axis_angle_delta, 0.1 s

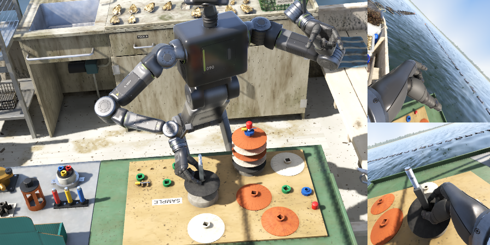R 490 -264 109, 54 54 -65, 71 -71 0, 14, tips 16 25 124, 15 65 125, 7 45 65, -10 42 58, -21 42 53. L 469 252 544, 85 -48 -23, -48 -87 5, 72, tips 15 12 123, 15 -105 124, 6 -44 74, -10 -40 66, -21 -39 60. Base. Camera 1807 -693 1538, -74 22 -64, 34 94 -8

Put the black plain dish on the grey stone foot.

right position: -0.1 0.1 -3.3; rotation: -0.41 0.32 -0.85 0.1; gripper: 0.0; thumb: 0.1 0.8 -0.2; index: 0.1 -0.8 -0.2; middle: 0.0 0.0 -0.1; ring: 0.0 0.0 -0.1; little: 0.0 0.0 -0.1
left position: 0.0 0.0 0.0; thumb: 0.0 0.0 0.0; index: 0.0 0.0 0.1; middle: 0.0 0.0 0.1; ring: -0.1 0.0 0.0; little: 0.0 0.0 -0.1
base: 0.0 0.0 0.0
